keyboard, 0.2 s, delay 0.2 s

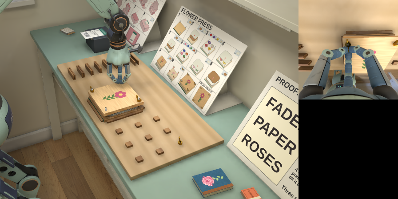R -95 753 1152, 2 100 1, -3 1 -100, 0, tips 0 -8 146, 8 5 146, -5 4 145. Base. Camera 1632, 2 59 81, 100 -3 0

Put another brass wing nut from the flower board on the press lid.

> w4 e17 thumb 0 -5 2 index 6 5 3 middle -3 3 2
